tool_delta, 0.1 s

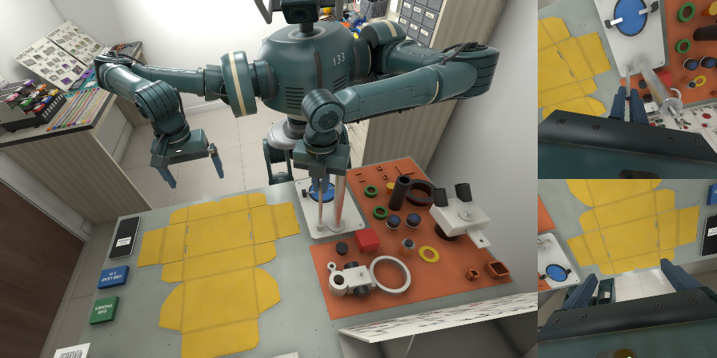R -239 421 423, 0 100 0, -99 0 -15, 110. L 60 464 395, 0 100 0, 93 0 -36, 9. Base. Camera 667, -10 73 68, 99 14 0

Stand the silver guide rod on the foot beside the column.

L497500501500501500491
